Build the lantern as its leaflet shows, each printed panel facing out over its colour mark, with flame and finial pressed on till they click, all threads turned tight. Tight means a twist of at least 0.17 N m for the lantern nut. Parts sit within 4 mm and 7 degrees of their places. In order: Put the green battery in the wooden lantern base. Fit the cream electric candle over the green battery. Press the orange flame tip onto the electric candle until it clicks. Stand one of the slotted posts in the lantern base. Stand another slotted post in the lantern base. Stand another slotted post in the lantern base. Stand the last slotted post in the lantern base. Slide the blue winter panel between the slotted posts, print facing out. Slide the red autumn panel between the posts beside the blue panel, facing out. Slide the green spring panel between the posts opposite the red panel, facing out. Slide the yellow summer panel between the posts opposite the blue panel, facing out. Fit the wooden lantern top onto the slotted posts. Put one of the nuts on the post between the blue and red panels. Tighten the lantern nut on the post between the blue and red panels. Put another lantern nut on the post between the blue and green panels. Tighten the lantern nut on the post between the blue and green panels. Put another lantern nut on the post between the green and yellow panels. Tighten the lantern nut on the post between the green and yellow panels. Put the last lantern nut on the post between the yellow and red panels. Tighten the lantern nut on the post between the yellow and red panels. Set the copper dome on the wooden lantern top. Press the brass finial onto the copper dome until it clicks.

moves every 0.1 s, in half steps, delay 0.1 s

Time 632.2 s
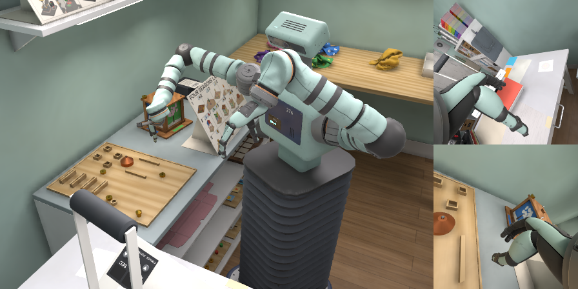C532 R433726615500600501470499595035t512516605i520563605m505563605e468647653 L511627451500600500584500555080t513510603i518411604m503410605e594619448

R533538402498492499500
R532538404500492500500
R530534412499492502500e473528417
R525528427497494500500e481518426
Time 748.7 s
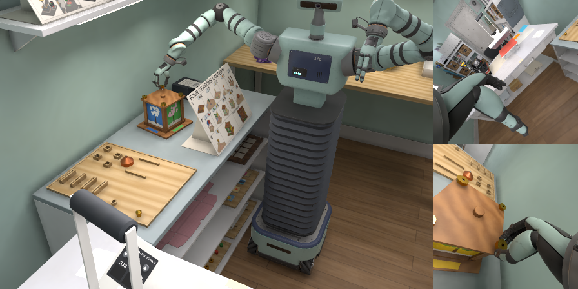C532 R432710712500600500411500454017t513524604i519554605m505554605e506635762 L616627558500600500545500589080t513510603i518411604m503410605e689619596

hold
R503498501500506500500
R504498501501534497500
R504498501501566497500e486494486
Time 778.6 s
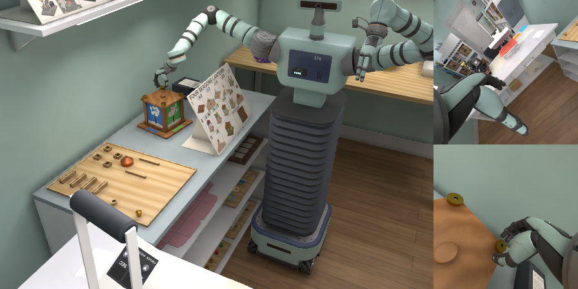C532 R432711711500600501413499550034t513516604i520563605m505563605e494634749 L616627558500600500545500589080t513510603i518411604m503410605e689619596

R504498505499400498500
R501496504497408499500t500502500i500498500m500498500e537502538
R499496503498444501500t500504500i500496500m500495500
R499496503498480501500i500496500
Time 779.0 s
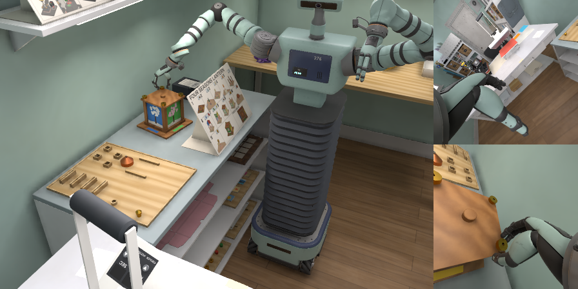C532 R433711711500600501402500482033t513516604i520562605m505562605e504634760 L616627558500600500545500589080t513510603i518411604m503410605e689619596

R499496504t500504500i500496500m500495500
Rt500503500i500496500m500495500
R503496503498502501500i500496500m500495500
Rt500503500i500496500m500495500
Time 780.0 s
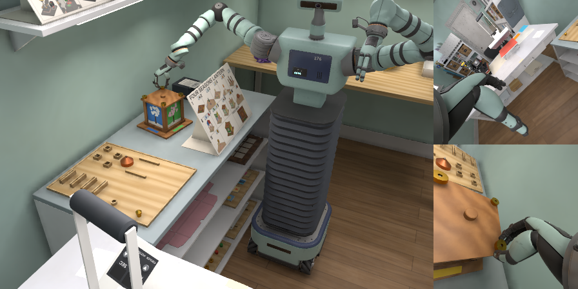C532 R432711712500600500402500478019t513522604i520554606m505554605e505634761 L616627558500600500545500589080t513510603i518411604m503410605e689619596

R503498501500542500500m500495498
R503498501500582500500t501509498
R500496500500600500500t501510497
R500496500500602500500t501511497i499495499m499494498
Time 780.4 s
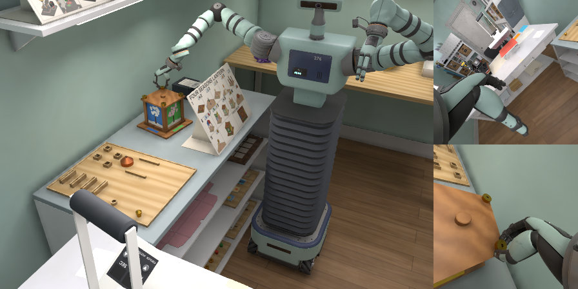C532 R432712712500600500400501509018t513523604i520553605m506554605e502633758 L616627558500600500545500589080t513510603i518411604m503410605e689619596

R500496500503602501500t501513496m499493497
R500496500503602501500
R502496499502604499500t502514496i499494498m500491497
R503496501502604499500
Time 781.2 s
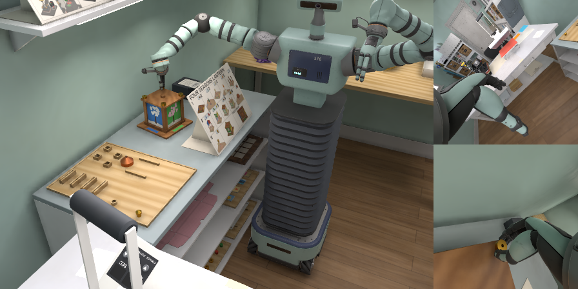C532 R432712712501600499507501600017t513523604i520553605m506553605e484639731 L616627558500600500545500589080t513510603i518411604m503410605e690619596

R503496501502602499500
R502496499500594500500t502511497i500496499m499494497
R502496499500556500500t500504499i500499499m500498499
R503496501500518500500t500499500i500501500m500501500
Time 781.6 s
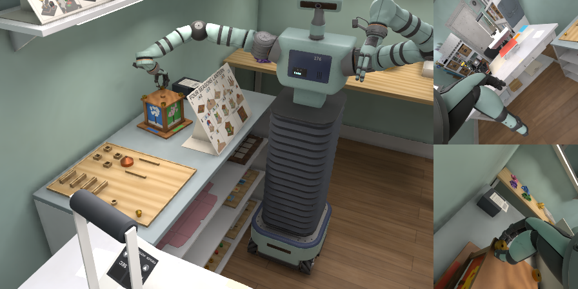C532 R432712711501600500569500573017t513523604i520553605m506553605e479645720 L616627558500600500545500589080t513510603i518411604m503410605e690619596

Rt500498500
Rt500498500i500502500m500501500
Rt500498500i500502500m500502500
Rt500495500i500506500m500507500
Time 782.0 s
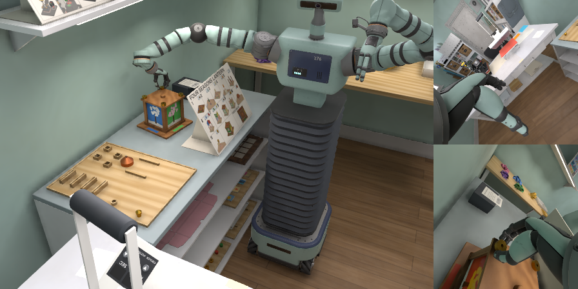C532 R432712711501600500580500561022t512521604i520555605m506555606e479646718 L616627558500600500545500589080t513510603i518411604m503410605e690619596

Rt500494500i500507500m500508499
Rt501496501i500506501m500506500
Rt501498500
hold
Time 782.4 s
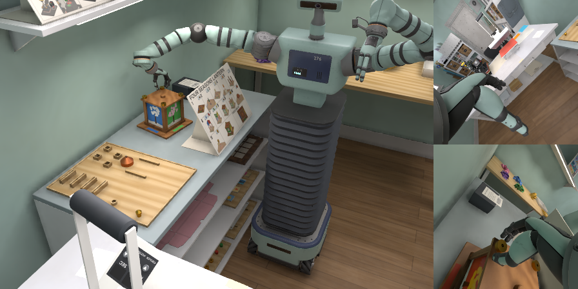C532 R432712711501600500579499561033t512516604i520561605m506562605e479646718 L616627558500600500545500589080t513510603i518411604m503410605e690619596

hold
R503496501501450502500m499500500
R503496503500402500500
R505494502498386501500
R504494501498384501500
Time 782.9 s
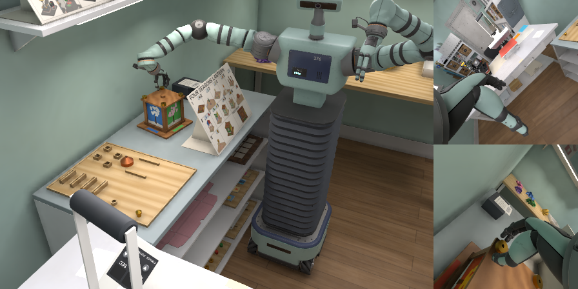C532 R432712712501600500552499585034t513516604i520563606m505563605e481642723 L616627558500600500545500589080t513510603i518411604m503410605e690619596

R504496501500384500500
R503496501500384500500
R503498501500384500500
R503498501498384501500
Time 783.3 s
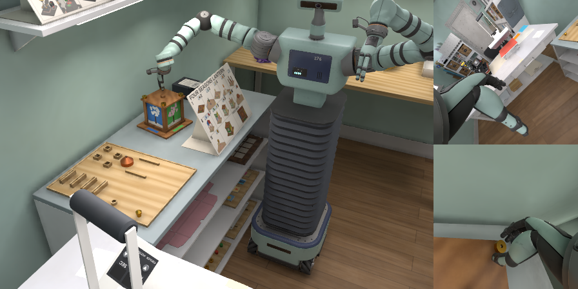C532 R432711712500600501466500594034t513516604i520563606m505563605e487637738 L616627558500600500545500589080t513510603i518411604m503410605e690619596

R505496502497386499500e553490576
R505496502497386499500
R503498503497384499500e555500563
R504498505498392501500t500502501i500496500m500497500
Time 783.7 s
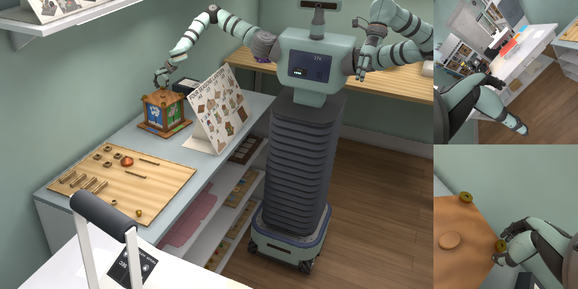C532 R432711711500600501405500533034t513516604i520563606m505563605e498634754 L616627558500600500545500589080t513510603i518411604m503410605e690619596

R501494504496434501500t500504501i500494500m500495500
R499494503498478501500t500505500i500494500m500495500
Rt500506500i500494500m500495500
Rt500506500i500494500m500495500
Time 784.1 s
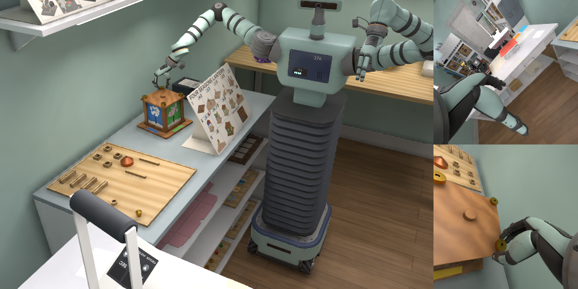C532 R432711711500600501402500481027t513519605i520558606m505559605e504633760 L616627558500600500545500589080t513510603i518411604m503410605e689619596

Ri500493500m500495500
Ri500499500m500495500
Rt500500499m500494499
Rt500505499i499495499m500498499
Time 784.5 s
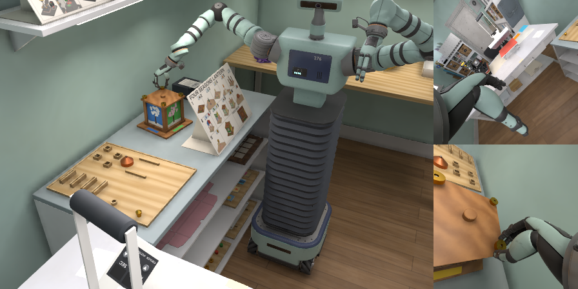C532 R432711711500600501402500481019t513522605i521554606m505554606e504633760 L616627557500600500545500589080t513510603i518411604m503410605e689619596

Rt500510497i499491498m500497498
R503498501500508500500t501514497i499490498m500496498
R503498501500550500500
R503496501500594500500e464504466
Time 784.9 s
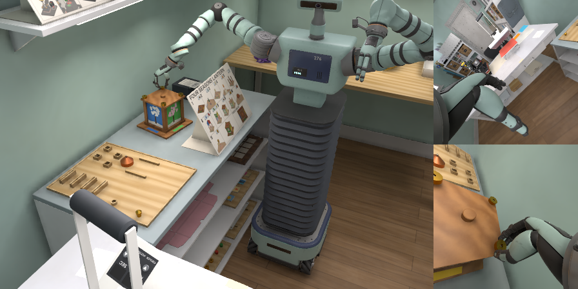C532 R432711712500600500401500489017t512523605i521553606m505553605e504633760 L616627558500600500545500589080t513510603i518411604m503410605e689619596

R500496500500614500500t502514496i498491497m500495498
R500498500501618502500t503516496m500494498
R502498499503618501500t504517495i497490496m500493497
R502496499502618499500
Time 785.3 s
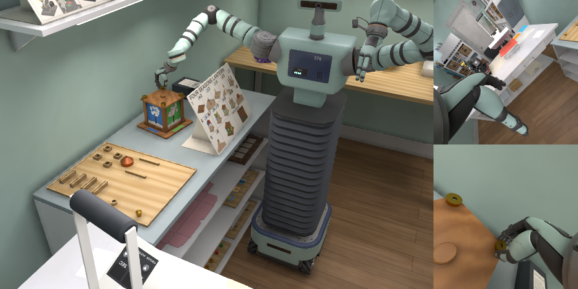C532 R432711712500600499419501558016t511523605i521552606m505553605e495634750 L616627558500600500545500589080t513510603i518411604m503410605e689619596

R502496499502618499500
R502496499502618499500m499494498
R504496499502618499500
R504496501502618499500e471526425
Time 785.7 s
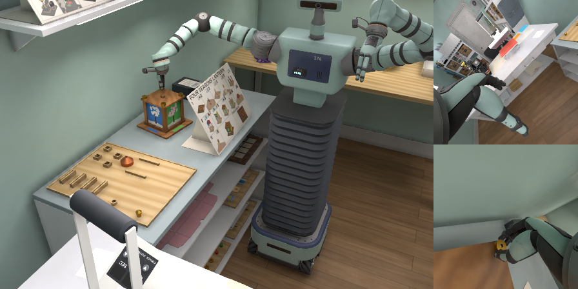C532 R432711712500600500506500600016t512523605i520552606m505552605e485638734 L616627558500600500545500589080t513510603i518411604m503410605e690619596

R502496499501618502500
R502496499501608502500t503513496i499492497m500496498
R503496501500566500500t501504499i500497499m500498499
R503496501500522500500t500499500i500501500m500501500
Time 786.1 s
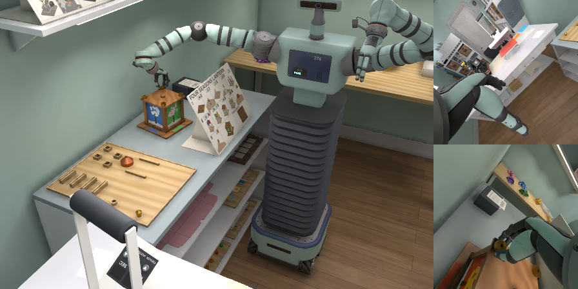C532 R432712711500600500577500564017t512523605i521553606m505552605e480645720 L616627558500600500545500589080t513510603i518411604m503410605e690619596

Rt500498500m500501500
Rt500498500i499502500m500502500
Rt500498500i499502500m500502500
Rt501495500i500507500m500505500
Rt501494500i500509500m500508500
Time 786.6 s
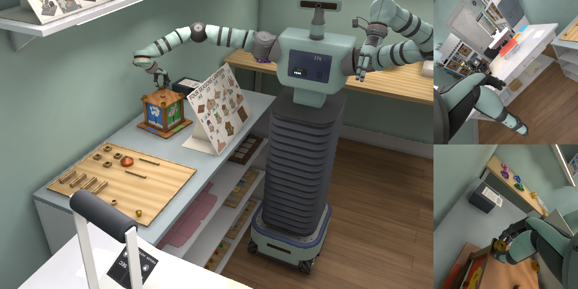C532 R432711711500600500580500560022t511520605i520555606m505555605e479646719 L616627558500600500545500589080t513510603i518411604m503410605e690619596

hold
Rt501498500i500503500m501505500
hold
hold
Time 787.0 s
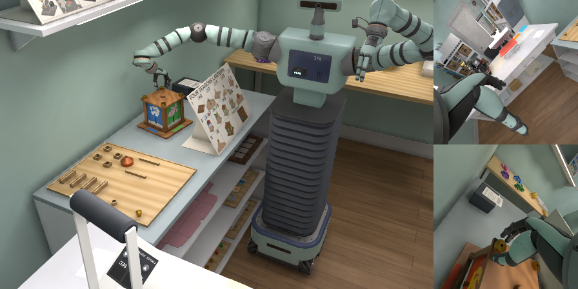C532 R432711711500600500580500561035t512515605i520563606m505562605e479646719 L616627558500600500545500589080t513510603i518411604m503410605e690619596

hold
hold
R503496501500452500500
R504496501500402500500
R504496501500386500500
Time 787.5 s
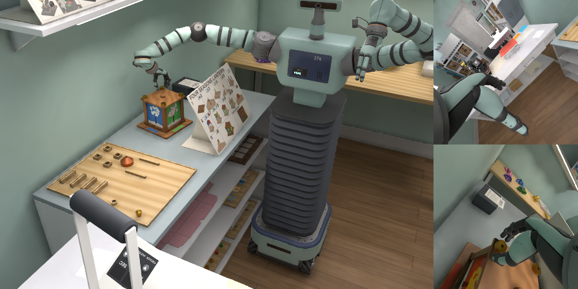C532 R432712712500600500576500565035t513515605i520563606m506563605e480644720 L616627558500600500545500589080t513510603i518411604m503410605e690619596

R504496501500386500500
R504494501498388501500
R503496501498388501500
R503498501500388500500
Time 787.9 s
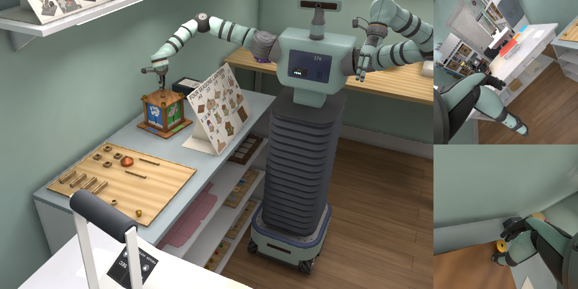C532 R432711712500600500490500599035t513515605i520563606m506563605e485638734 L616627558500600500545500589080t513510603i518411604m503410605e690619596

R503496501500386500500e546488575
R503496501498386501500
R505498502497388499500
R506498504499388498500e555496563
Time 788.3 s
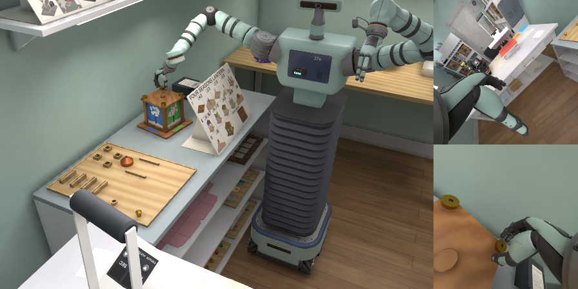C532 R432711711500600501417499556035t513515605i520563606m506563605e495635750 L616627558500600500545500589080t513510603i518411604m503410605e689619596

R503496503497394499500t500505500i500495500m500497500
R501496504496436501500t500507500i500493500m500495500
R499496504496480501500i500492499m500495500
Rt500506500i500492499m500495500
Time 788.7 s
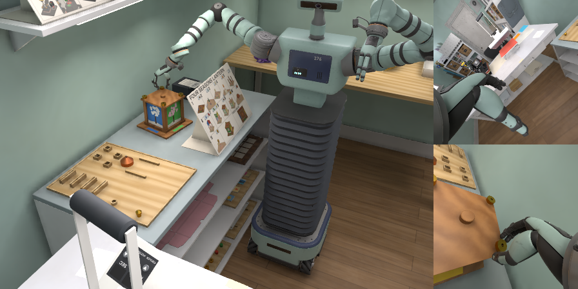C532 R432711711500600501401500488029t513519605i520559606m506561605e504634760 L616626558500600500545500589080t513510603i518411604m503410605e689619596

R501496502500500500500t500505500i500497500m500495500
Rt500505500m500495500
Rt500500499m500495500
Rt500506498i499495499m500498499
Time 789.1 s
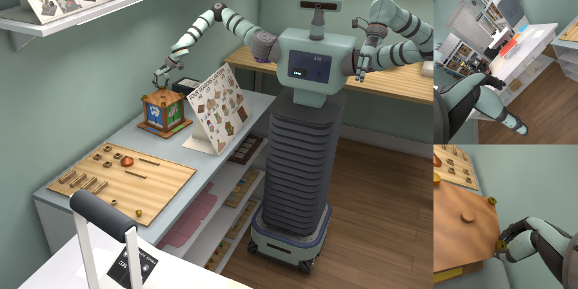C532 R432711711500600501401500486020t513523605i521555606m506556606e504634760 L616627557500600500545500589080t513510603i518411604m503410605e689619596

Rt500511497i499493498m499496498
hold
R503496501500508500500t501512497i499494498m500495498
R503498501499548498500
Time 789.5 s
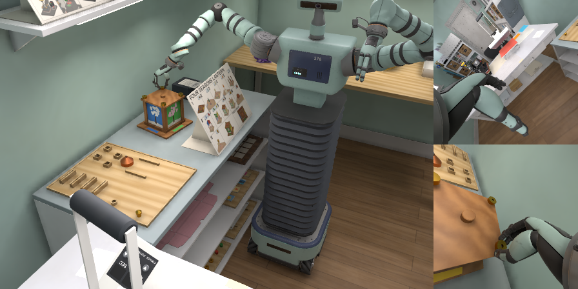C532 R432711711500600500401500487017t513524605i521553606m505555605e504634760 L616627558500600500545500589080t513510603i518411604m503410605e689619596

R501498502499592498500e461504463
R500496500501612502500t501512497i498493498
R500496500503616501500t502514496i498492498m499494498
R503498501502616499500t502515495i498492497
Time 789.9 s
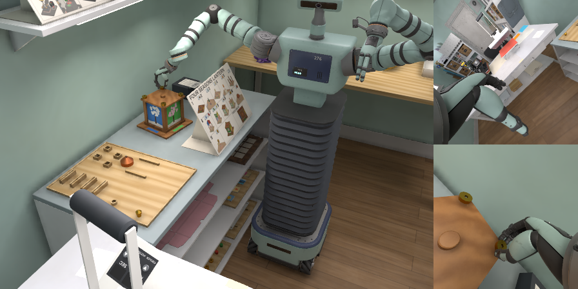C532 R432711712500600499415500552017t512524605i521553605m506555605e497634753 L616627558500600500545500589080t513510603i518411604m503410605e689619596

R503498501502616499500m500494497
R503496501502616499500
R504496501502616499500
R504496499503616501500
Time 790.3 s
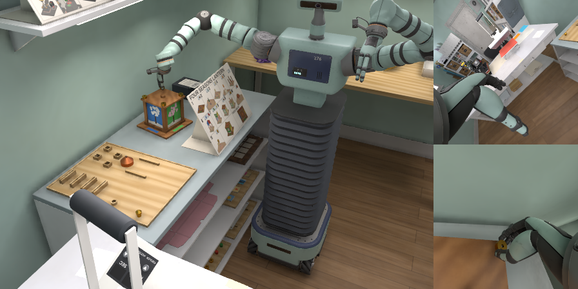C532 R432711712501600499486501599017t512525604i520553605m505555605e486637737 L616627557500600500545500589080t513510603i518411604m503410605e690619596

R504496499503616501500e472528427
R504496499500614500500
R502494499500604500500t502511497i499494498m500495498
R503494501500564500500t501504499i500498499m500498499
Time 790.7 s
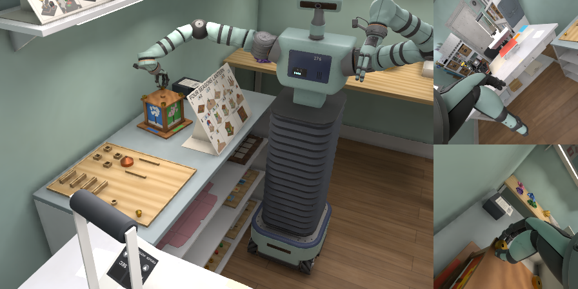C532 R432712711500600500559500581017t512525604i520553605m505555605e480643722 L616627558500600500545500589080t513510603i518411604m503410605e690619596

R503496501500522500500t500499500i500501500m500501500
Rt500499500m500501500
Rt500498500i499502500m500502500
Rt500498500i500502500m500502500
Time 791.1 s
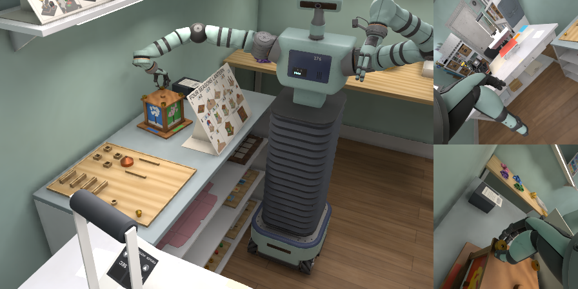C532 R432711711501600500580500560020t511523604i521555605m506557605e479646719 L616627558500600500545500589080t513510603i518411604m503410605e690619596

Rt501494500i500507500m500506500
Rt501493500i500507500
Rt501495500
hold
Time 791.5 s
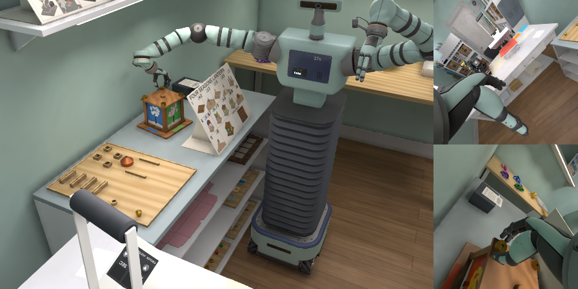C532 R432712711501600500580500561032t512517604i521562605m506562605e479646719 L616627558500600500545500589080t513510603i518411604m503410605e690619596

hold
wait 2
R504496501501456502500
R504496501500412500500
R503494501500398500500
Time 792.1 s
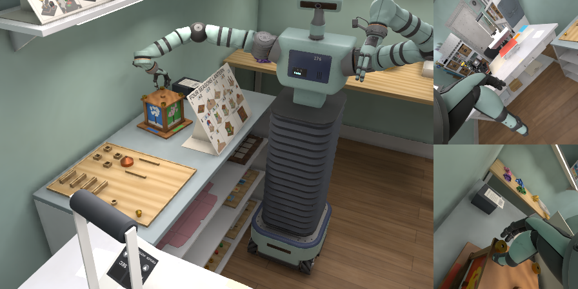C532 R432712711500600500571500571034t512516604i521563605m506563605e480645720 L616627558500600500545500589080t513510603i518411604m503410605e690619596

R503496501500398500500
R504496501498398501500
R504496501498398501500
R503496501500400500500
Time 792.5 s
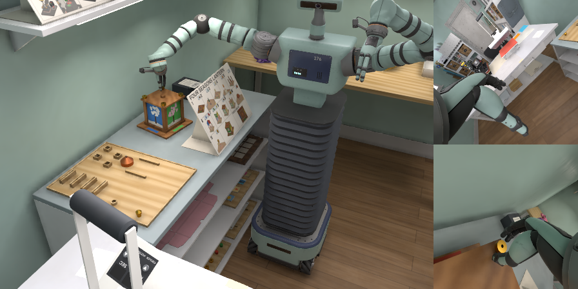C532 R432711711500600500500500600034t512516604i521563605m506563605e484638732 L616627558500600500545500589080t513510603i518411604m503410605e690619596

R503496503500400500500
R503496503500398500500e542490568
R504496501497398499500
R504498501497398499500
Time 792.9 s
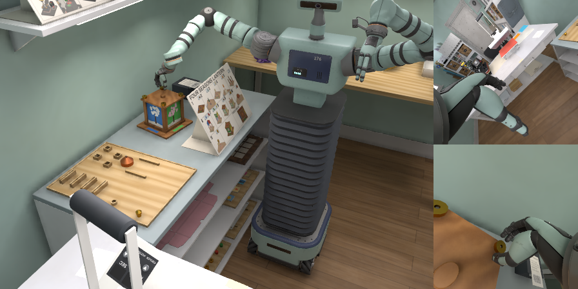C532 R432711711500600501429499570034t512516604i521563605m506563605e492635746 L616627558500600500545500589080t513510603i518411604m503410605e689619596

R503498503498398501500
R503498503497400499500e546502549
R501498504497406499500t500503500i499497500m500498500
R499496504498442501500t500505500i499495500m500496500
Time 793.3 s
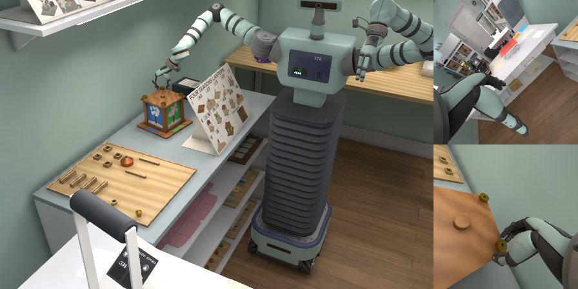C532 R433711711501600501400501500034t512516604i521563605m506563605e502634758 L616627558500600500545500589080t513510603i518411604m503410605e689619596

Rt500505500m500496500
R501496504497498499500t500504500i500495500m500496500
Rt500504500i500495500m500496500
Ri500495500m500496500
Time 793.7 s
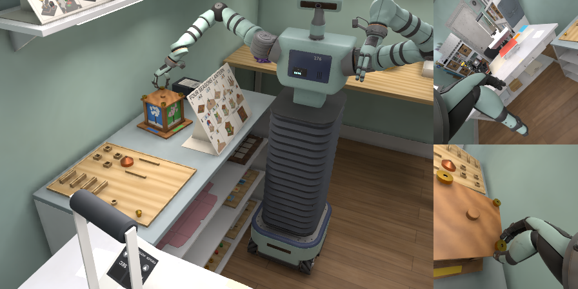C532 R432711711500600500404500474025t513521604i520558605m505559605e505634761 L616627558500600500545500589080t513510603i518411604m503410605e689619596

Rt500504500i500495500m500496500
Rt500499500i501500500m500495500
Rt500503499i500498499m500499499
Rt501513496i499494498m500495498
Rt502518494i498491497m499494497
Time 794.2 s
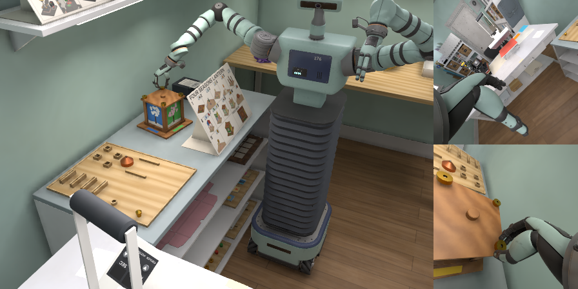C532 R432711711500600500403500474018t513523604i520554605m506555605e505634761 L616627558500600500545500589080t513510603i518411604m503410605e689619596

Rt501516495
R503496501500508500500m499493497
R503496501500542500500
R501496502500578500500i499492498e475504477
R500496500501596502500t502516495m500492497
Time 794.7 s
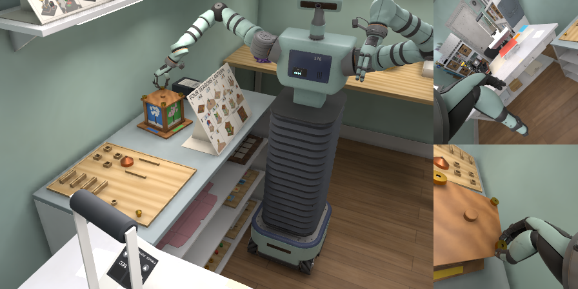C532 R432712711501600500401501487016t512525604i520553605m505555605e504634760 L616627558500600500545500589080t513510603i518411604m503410605e689619596

R500496500503600501500t502519494i499491497m500491497
R500496500503600501500t503521492i499490496m500490496
R502496499500600500500t503522492i498489496
R503496501500600500500i498490497m500489496
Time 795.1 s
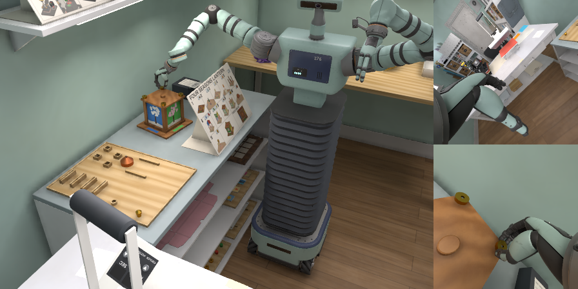C532 R432711711500600500418500557016t512525604i520552605m505555605e495634750 L616627557500600500545500589080t513510603i518411604m503410605e689619596

R503496501502600499500t504522492
R504496501502600499500
R504496499502596499500
R504496499502586499500e476514440
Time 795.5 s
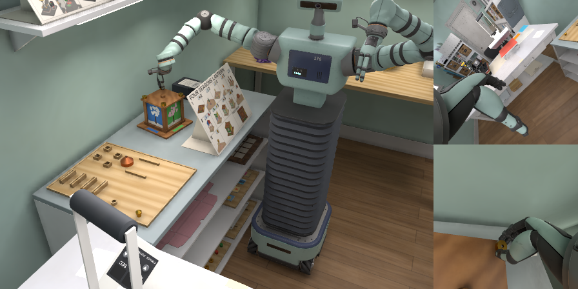C532 R432711711500600499480501598016t511525604i520552605m506555605e486637736 L616627558500600500545500589080t513510603i518411604m503410605e689619596

R506496498500572500500
R506496498500556500500
R506496498500542500500t508521492m499487494
R506496498500528500500
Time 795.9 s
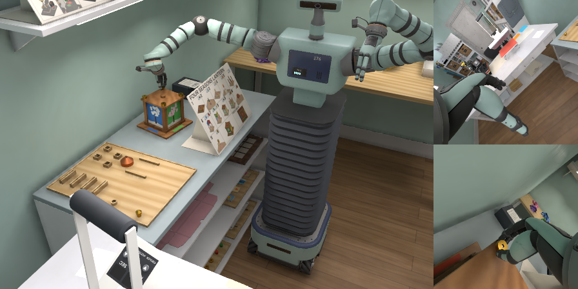C532 R432711711500600500535500594015t509526604i520552605m506556605e482640726 L616627558500600500545500589080t513510603i518411604m503410605e690619596

R506496498500516500500t507516495i498493498m499490496
R506496498500508500500t502506499i499498499m499497499
R504496499t500499500i500501500m500501500
Rt500498500m500501500
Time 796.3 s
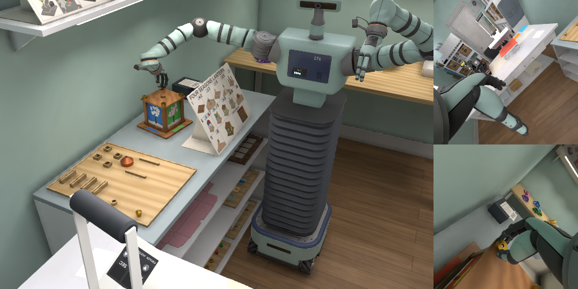C532 R432711711500600500548500588016t508526604i521552605m506556605e481641724 L616627558500600500545500589080t513510603i518411604m503410605e690619596

Rt501498500i499502500m501502500
Rt500497500i499502500m500502500
Rt501494500i499506500m500505500
Rt502492501i499508500m500506500
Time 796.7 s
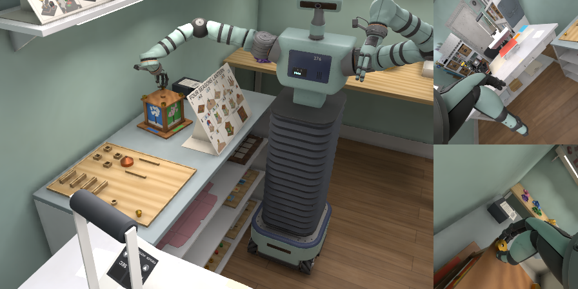C532 R432711711500600500548500588021t508523604i521556606m506559606e481642723 L616627558500600500545500589080t513510603i518411604m503410605e690619596

Rt503494501i499508500m500503500
Rt503496501i500504500
hold
Rt502499500i500499500
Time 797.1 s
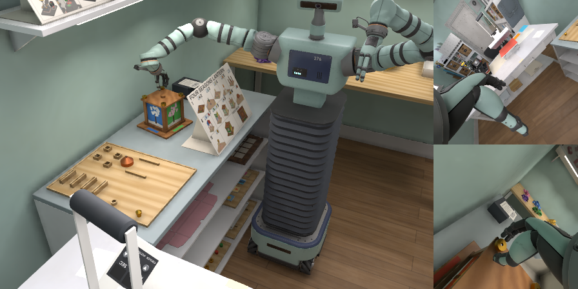C532 R432711711500600500548500588035t511516605i520564606m506563606e481642723 L616627558500600500545500589080t513510603i518411604m503410605e690619596

hold
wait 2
R503496501500476500500
R503496503500450500500
R505496502500440500500
